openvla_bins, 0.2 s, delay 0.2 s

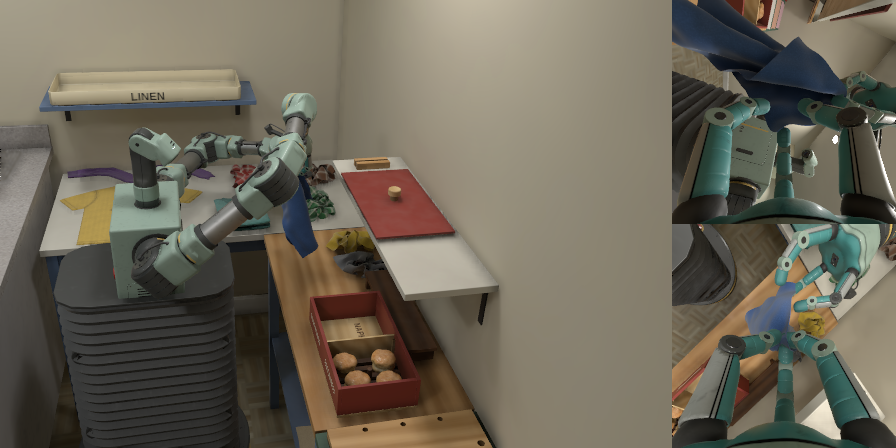R -122 -155 1922, -11 63 77, 84 -35 41, 0, tips 0 -11 145, 3 2 145, -7 7 144. L -157 -117 2011, 12 55 -82, 79 -56 -26, 38, tips 0 27 147, 23 -14 147, -23 -14 147. Base. Camera 1156, 4 -87 -49

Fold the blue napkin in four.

128 128 128 128 128 128 23 128 128 128 128 128 128 128 128 128 128 128 128 128 128 128 68 128 128 128 128 128 128 128 128 128 128 128 128
